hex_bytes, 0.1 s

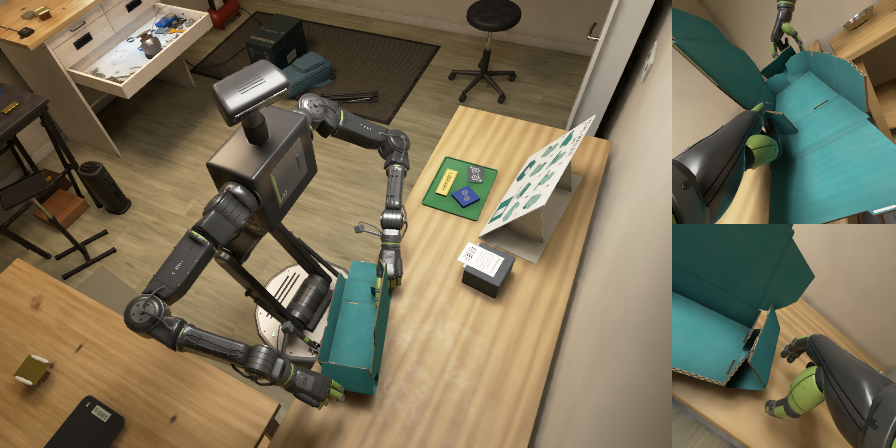R -160 1202 380, 11 99 5, 94 -8 -34, 71, tips 15 4 125, 23 90 125, 7 90 126, -10 40 66, -22 39 60. L 12 1281 704, -7 93 -37, 13 37 92, 0, tips 22 -86 80, 25 -141 99, 6 -40 64, -10 -38 58, -22 -38 54. Base. Camera 2138, -8 79 60, 99 11 0

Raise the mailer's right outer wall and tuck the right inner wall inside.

81B7ED8737FC7FF82643C800800800800800800800800800800800800800800800800800800800800800FFF800800800800800800800800800800800800800800800800800800
